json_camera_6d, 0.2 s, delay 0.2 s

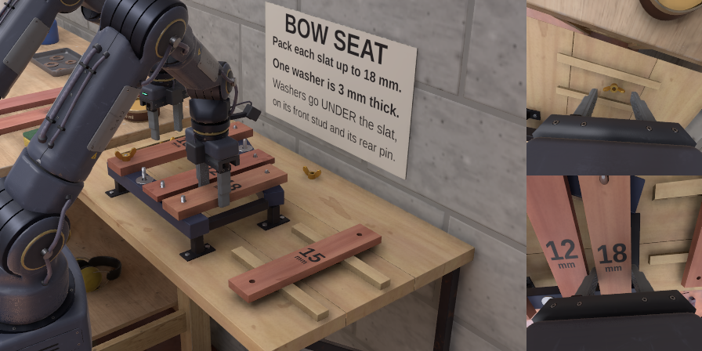R -93 33 1380, 1 89 45, 60 35 -72, 57. L -228 -107 1746, 1 90 45, 67 -34 67, 61. Base. Camera 735, -1 -89 -45
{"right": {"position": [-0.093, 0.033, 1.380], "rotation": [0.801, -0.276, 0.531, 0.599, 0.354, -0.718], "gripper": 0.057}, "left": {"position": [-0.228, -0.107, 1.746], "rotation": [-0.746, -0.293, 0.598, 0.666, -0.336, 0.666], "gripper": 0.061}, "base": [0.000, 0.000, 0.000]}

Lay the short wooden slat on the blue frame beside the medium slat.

{"right": {"position": [-0.093, 0.034, 1.381], "rotation": [0.800, -0.282, 0.529, 0.599, 0.353, -0.718], "gripper": 0.072}, "left": {"position": [-0.229, -0.107, 1.746], "rotation": [-0.746, -0.293, 0.598, 0.666, -0.336, 0.666], "gripper": 0.061}, "base": [0.000, 0.000, 0.000]}
